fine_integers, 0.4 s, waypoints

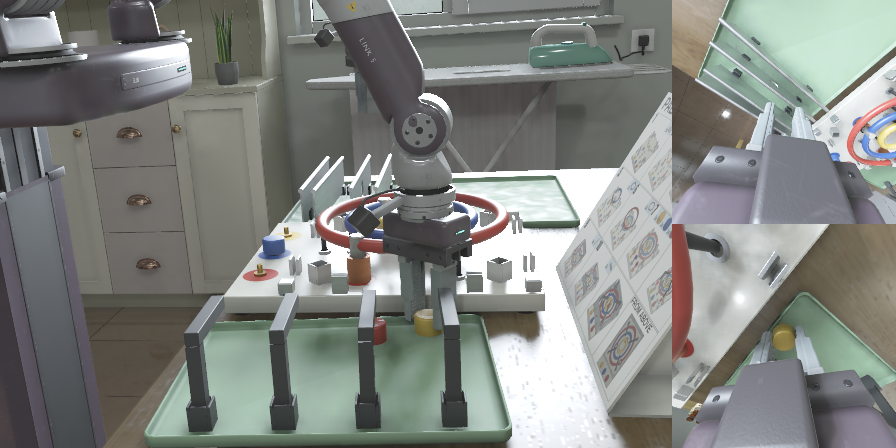R 530 -213 28, 0 -1 -100, 80 -60 1, 33. L 402 357 200, 0 0 -100, 48 -88 0, 28. Base. Camera 572 -1038 383, -17 95 -28, 99 16 -7
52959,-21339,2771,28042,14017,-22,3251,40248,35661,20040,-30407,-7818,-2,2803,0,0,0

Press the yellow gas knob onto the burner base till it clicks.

52952,-21245,6456,28148,14085,10,0,40249,35630,20050,-30405,-7817,-5,2803,6,-1,4
